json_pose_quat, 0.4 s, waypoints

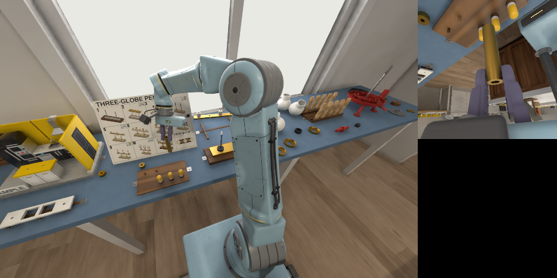R 454 195 1056, -36 22 -91, -51 -86 -1, 16. Base. Camera 18 159 1429, 69 -23 -69, -32 -95 0
{"arm": {"position": [0.454, 0.195, 1.056], "rotation": [0.060, -0.943, 0.255, 0.207], "gripper": 0.016}, "base": [0.000, 0.000, 0.000]}

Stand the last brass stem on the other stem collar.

{"arm": {"position": [0.458, 0.056, 1.092], "rotation": [0.058, -0.943, 0.255, 0.208], "gripper": 0.000}}
